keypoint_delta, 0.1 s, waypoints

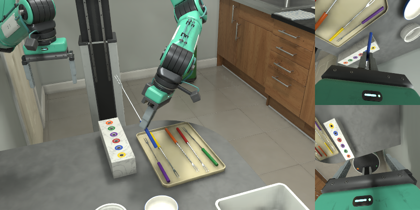R -322 391 862, 0 100 0, -99 0 -16, 110. L -57 503 789, -46 88 -9, -35 -28 -90, 8. Camera 649, -2 49 87, 100 4 0

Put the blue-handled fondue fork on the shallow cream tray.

R500500500499500500499500500 L505501502525513504524509487
